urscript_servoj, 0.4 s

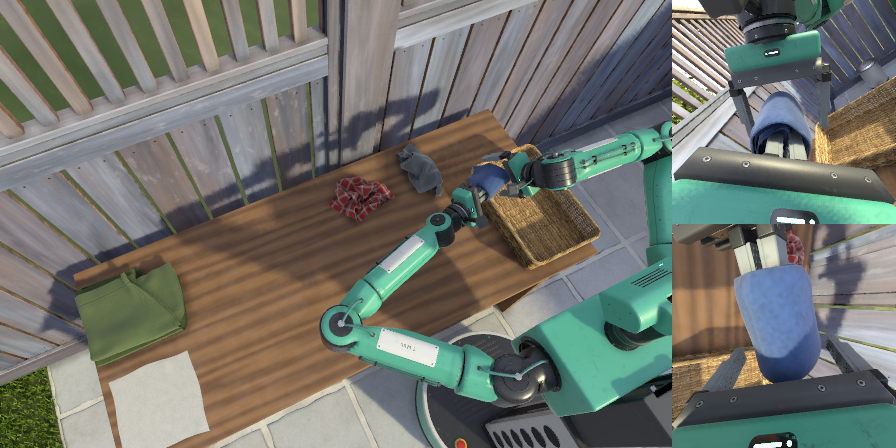R joints 103 32 -79 119 73 -87 -20, 554 -41 1182, 58 19 -79, 76 24 61, 108. L joints 90 50 -90 124 -154 1 -174, 529 -3 1200, 29 -96 0, -52 -16 -84, 4. Torso joints 637. Base. Camera 119 675 2326, 39 -19 -90, -43 -90 1
servoj([1.7919, 0.5591, -1.3719, 2.0834, 1.2755, -1.5187, -0.3456]) # right
rq_move(6) # right
servoj([1.5762, 0.8789, -1.5643, 2.1649, -2.6802, 0.0104, -3.0284]) # left
rq_move(245) # left
set_torso([0.637])
set_base([0.000, 0.000, 0.0000])

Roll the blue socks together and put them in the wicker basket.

servoj([1.7986, 0.5244, -1.3836, 2.0795, 1.2614, -1.5213, -0.3151]) # right
servoj([1.5770, 0.8787, -1.5645, 2.1649, -2.6812, 0.0104, -3.0296]) # left
rq_move(254) # left
set_base([0.000, 0.000, -0.0001])
